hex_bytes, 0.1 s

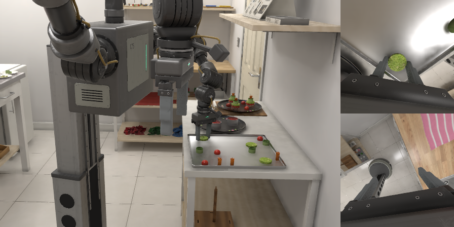R 12 219 657, 0 100 0, -25 0 -97, 110. L 166 622 1591, 0 100 0, -86 0 -52, 49. Base. Camera 1521, 0 30 95, 100 -2 0

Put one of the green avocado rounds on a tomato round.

8008008008008008000007A87A278080080080094B800800800
